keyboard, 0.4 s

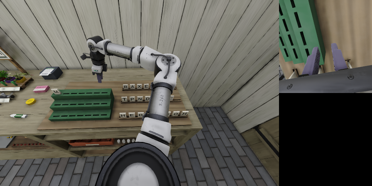R -257 408 494, -20 98 -1, -4 0 100, 26. Base. Camera 596, 0 74 67, 100 0 0

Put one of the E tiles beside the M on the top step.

> d93 f11 w23
